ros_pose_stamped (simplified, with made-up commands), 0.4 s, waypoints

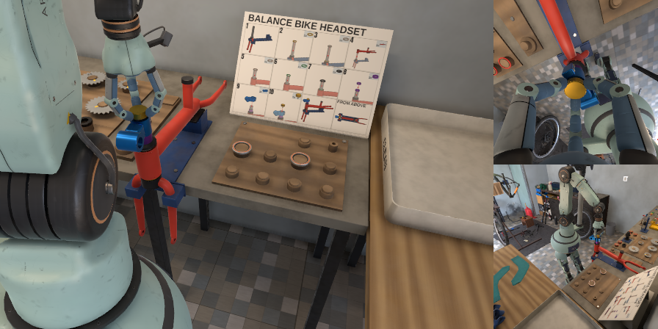R 273 123 217, 1 0 -100, -71 -70 -1, 29, tips 0 -23 146, 19 11 146, -20 11 146. Base. Camera -195 -296 598, 70 28 -66, 40 -92 4
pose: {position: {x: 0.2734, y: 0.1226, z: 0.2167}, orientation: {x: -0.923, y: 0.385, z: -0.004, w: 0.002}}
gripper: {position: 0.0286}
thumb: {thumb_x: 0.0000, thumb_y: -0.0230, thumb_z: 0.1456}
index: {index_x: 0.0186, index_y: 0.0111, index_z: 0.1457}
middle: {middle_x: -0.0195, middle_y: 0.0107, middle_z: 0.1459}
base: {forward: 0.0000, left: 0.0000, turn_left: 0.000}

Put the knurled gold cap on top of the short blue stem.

pose: {position: {x: 0.2738, y: 0.1220, z: 0.2167}, orientation: {x: -0.896, y: 0.445, z: -0.005, w: 0.002}}
gripper: {position: 0.0278}
thumb: {thumb_x: 0.0000, thumb_y: -0.0240, thumb_z: 0.1461}
index: {index_x: 0.0191, index_y: 0.0117, index_z: 0.1458}
middle: {middle_x: -0.0201, middle_y: 0.0116, middle_z: 0.1460}
